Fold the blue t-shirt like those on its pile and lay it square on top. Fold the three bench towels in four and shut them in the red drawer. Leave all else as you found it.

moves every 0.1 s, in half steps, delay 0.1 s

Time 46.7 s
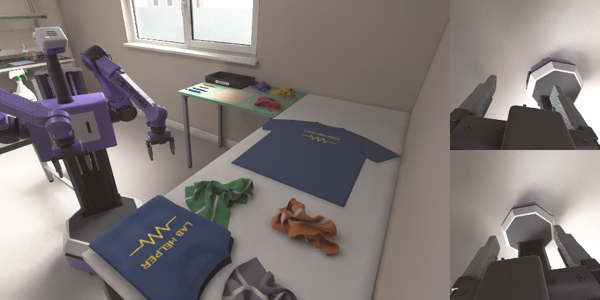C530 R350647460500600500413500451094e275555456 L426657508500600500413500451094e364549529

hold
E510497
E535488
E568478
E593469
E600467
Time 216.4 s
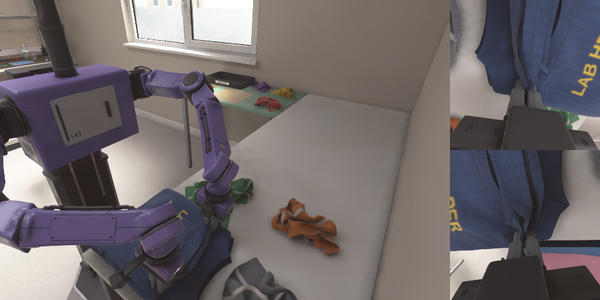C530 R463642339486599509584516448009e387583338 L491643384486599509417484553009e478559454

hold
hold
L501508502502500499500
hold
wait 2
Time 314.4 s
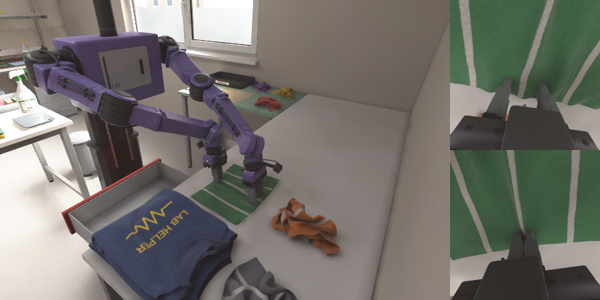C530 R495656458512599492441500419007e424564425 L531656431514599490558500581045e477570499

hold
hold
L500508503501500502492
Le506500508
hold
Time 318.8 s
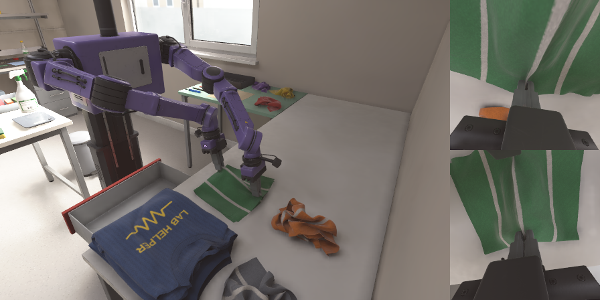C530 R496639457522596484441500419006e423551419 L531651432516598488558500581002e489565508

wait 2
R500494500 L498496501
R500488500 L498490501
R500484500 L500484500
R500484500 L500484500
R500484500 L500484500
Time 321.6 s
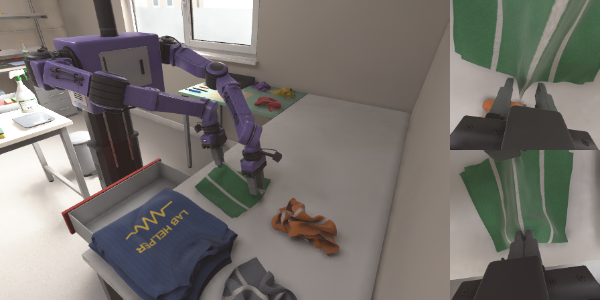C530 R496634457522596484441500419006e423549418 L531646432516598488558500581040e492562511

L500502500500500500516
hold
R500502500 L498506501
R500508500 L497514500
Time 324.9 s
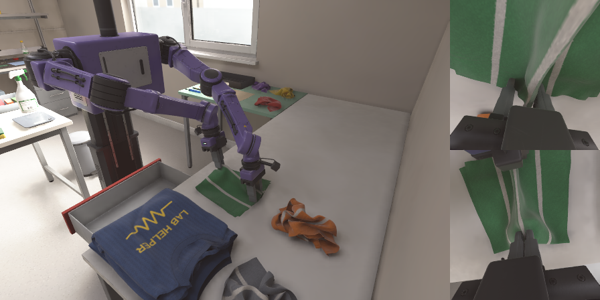C530 R496637457522596484441500419006e423550418 L531655432516598488558500581034e487567507

hold
hold
hold
L500502500500500500492
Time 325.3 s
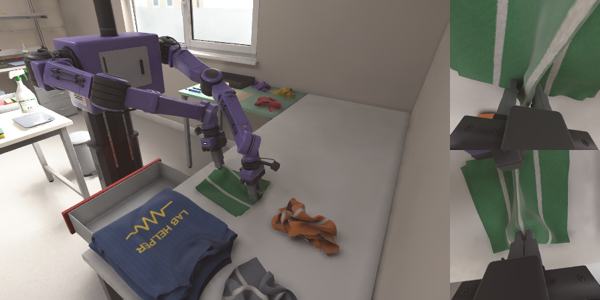C530 R496637457522596484441500419006e423550418 L530655432516598488558500581027e487567507

L498502501
hold
hold
hold
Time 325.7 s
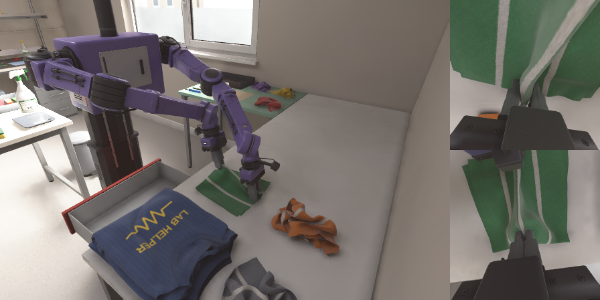C530 R496637457522596484441500419006e423550418 L530655432516598488558500581019e488567507

L501502502501500502493
hold
L498502501
hold
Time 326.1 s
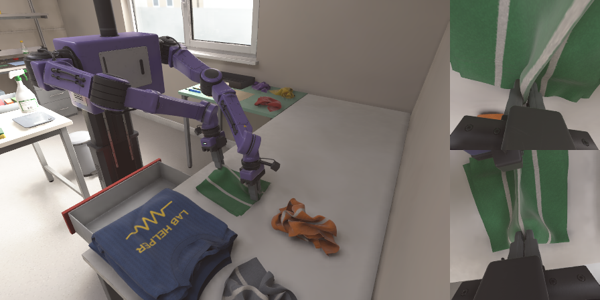C530 R496637457522596484441500419006e423550418 L530655432516598488558500581013e487567507

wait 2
L500502500500500500495
hold
L498502501
L498502501500500500504
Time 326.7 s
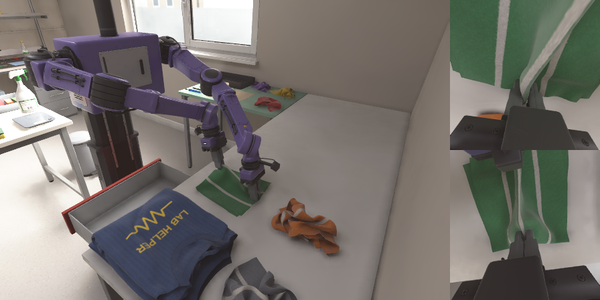C530 R496637457522596484441500419006e423550418 L530655432516598488558500581013e487567507

hold
hold
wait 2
L501502502500500500490
hold
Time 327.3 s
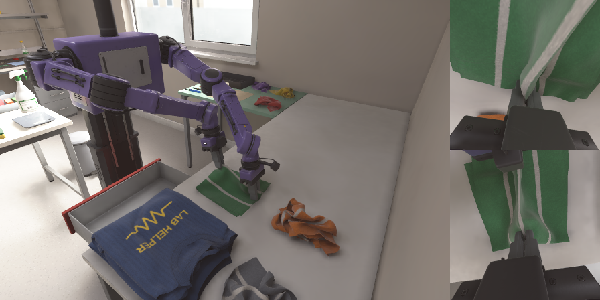C530 R496637457522596484441500419006e423550418 L530655432516598488558500581008e487567507

hold
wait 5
R498498501 L500494500
R498494501 L502484499
R497490502501500502500 L503468498
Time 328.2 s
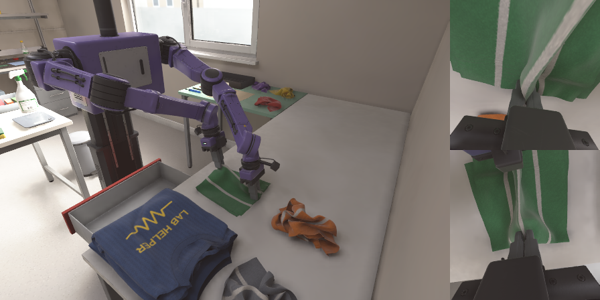C530 R496636457522596484441500419006e423550418 L530655432516598488558500581007e488567508

R497486502502500503500 L503454498
R495480504504500505500 L503442498501500502500
R494474505505500506500 L504434499
R494470505505500506500 L502430499e522466516
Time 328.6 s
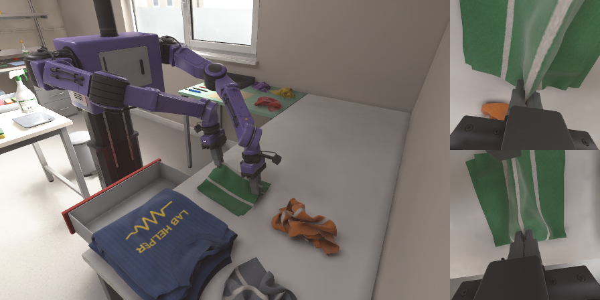C530 R496633457519597486441500419006e423548418 L531645431515598489558500581007e492561510

R494466505505498506500e497490492 L500430500501500502500e522466518
R495460504505498506500e497488490 L498426501e521466517
R494454502502498506500e495484491 L500424503502498503500
R494446499502498506500 L498418504
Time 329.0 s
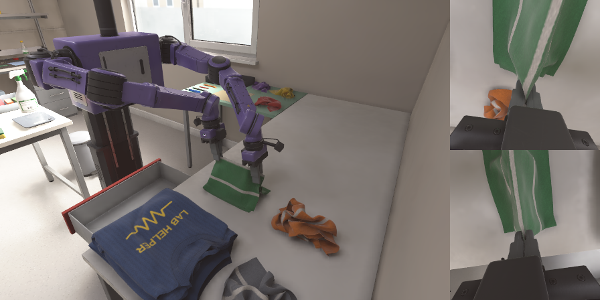C530 R495626458516598489442500418006e422545416 L531632432515598489558500581007e496554514

R493442501502496506500 L495418504502496503500
R493438501504496505500 L496422505502496503500
R490444500504496505500 L495430506501496504500
R489454499505494506500e490480487 L493446508502494506500
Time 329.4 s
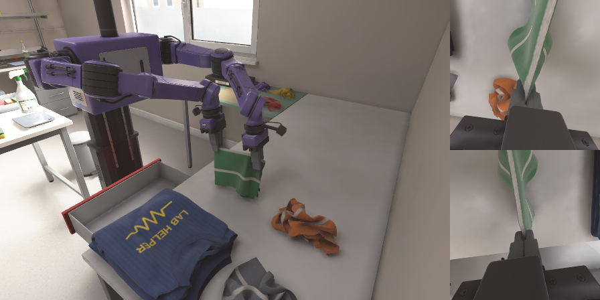C530 R493616458513599491444500417006e421539414 L530618432513599490556501583007e498547516

R488464497503488508500e490488487 L493460511502488506500
R482476494503480508500e491498485 L493472511503480508500
R479480489502474509500e483500478 L492480516503474508500
R474484482503472508500 L488482520503470508500
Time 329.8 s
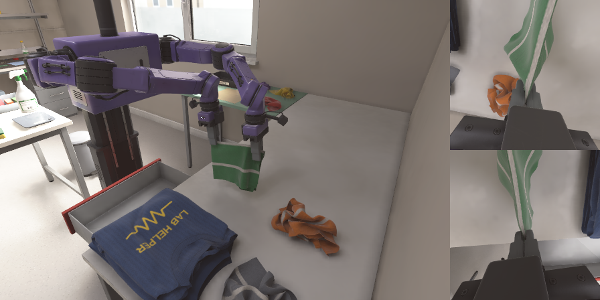C530 R491610457510599494453499412006e419538411 L529612434510599493547502588007e499543517

R467484480505470509500 L486484524505470509500
R462488477505468509500 L484488528505468509500
R459488474503468510500 L482488529505468509500
R461490472502468509500 L481492530505468509500
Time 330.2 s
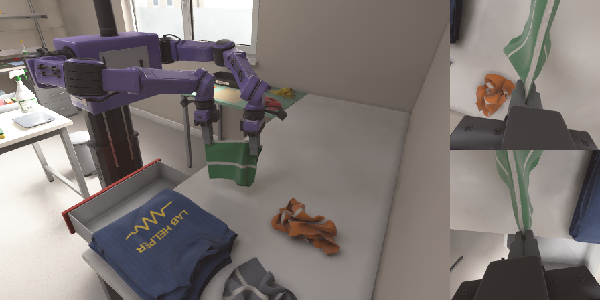C530 R484608453505600498471500404006e414538406 L526610439506600496529502596007e501540520

R459492474502470509500e471506469 L479492532505468509500e510490525
R460496475502470509500 L475494530502470509500e512494526
R463498478501470507500 L474498528501468507500
R466500479498468504500 L471500525498468504500
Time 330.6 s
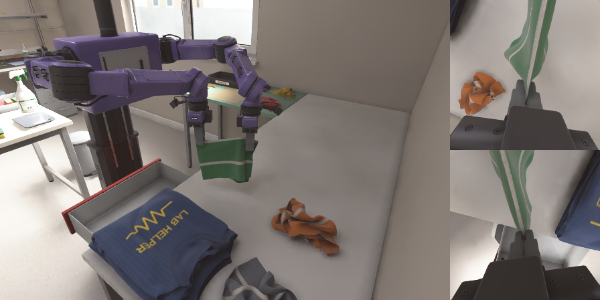C530 R477607448500600500492500400006e409539401 L521609445501600499508501600007e503538525

R467500480497468502500 L470500526497468502500
R466500479496468501500 L466498529496468501500
R467500480496468501500 L463498531496468501500
R467500480496468501500e469508476 L462500532497468500500
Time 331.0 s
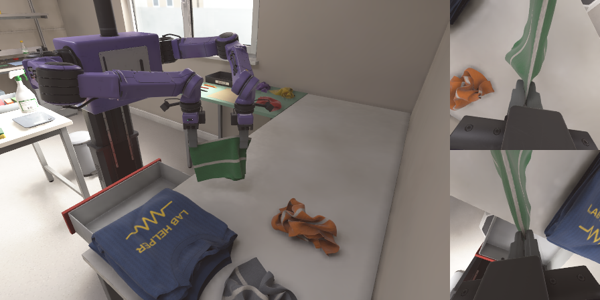C530 R472607444501600498510497401006e404538397 L516609449501600496490504599007e505534532

R468500482496468501500 L459500532497468500500
R468500482496468501500 L457500533496468501500e507486538
R468500482496468501500 L456500534496468501500e506488541
R468500482496468501500 L456500534496468501500
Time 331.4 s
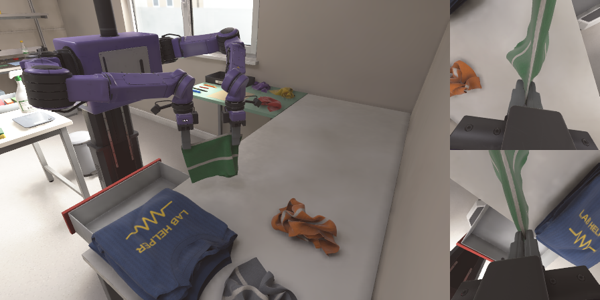C530 R466607441501600495529495405006e399540393 L508609455502600494471506595007e506532539

R469500483496468498500 L456500534496468498500
R471500485496468498500 L453500531496468498500
R471502485495468496500 L452502530495468496500
R471504485495468496500e465516481 L451504528495468496500
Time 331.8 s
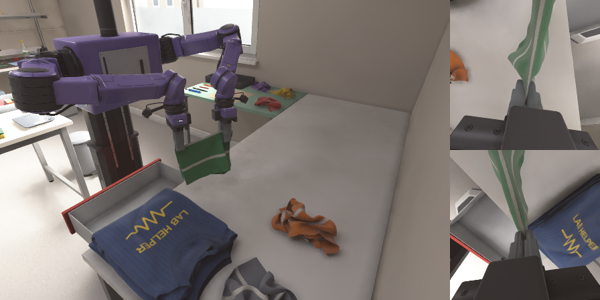C530 R461607438504600493548492412006e394540390 L500609460505600492453509588007e506528544

R473504485495468496500 L449504529495468496500e499486518
R473504485495468496500 L445504527495468496500
R475506487493468498500 L445506527495468496500
R475506487493468498500 L444506526495468496500
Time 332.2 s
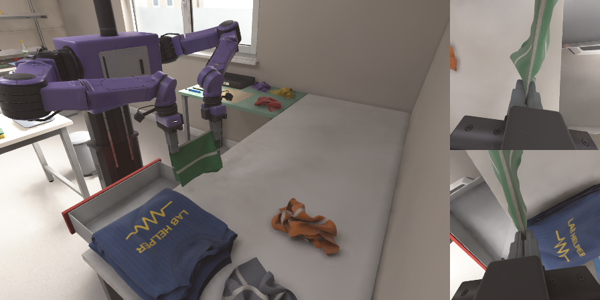C530 R456608436509599491564488424006e388543387 L491610465509599490436514576007e505525546

R474508490495470496500 L441508525495468496500
R476508488495472496500 L443506521496472498500
R480506490496476498500 L449506519496474498500e493488485
R484504492496480498500 L460506513496480498500e496492488
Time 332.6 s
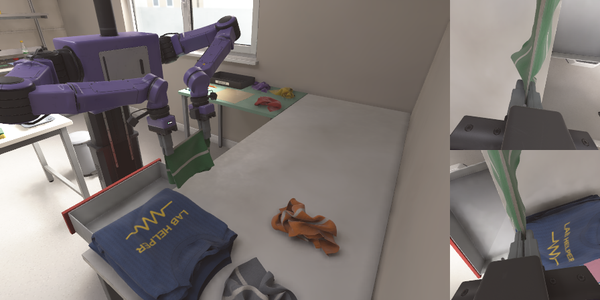C530 R452609434513599490577484438006e382545385 L480611470514599489423517561007e504521545

R491504495497486500500 L471504512496486498500e497496492
L485502507499492498500
L492500503
R499500498500500500500
